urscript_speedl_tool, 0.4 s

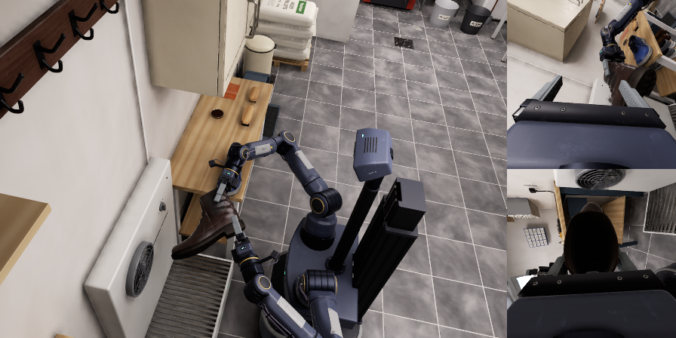R -27 1239 982, -32 37 -87, 5 93 37, 77. L 51 1125 786, -29 -4 96, 28 95 12, 110. Camera 2073, 7 73 69, 100 -9 0

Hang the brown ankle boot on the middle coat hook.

speedl(in_tool([-0.022, -0.162, -0.143, 0.64, -0.12, 0.10]), a=5) # right
rq_move(99) # right
speedl(in_tool([-0.011, 0.007, 0.038, -0.12, 0.31, 0.55]), a=5) # left
rq_move(0) # left
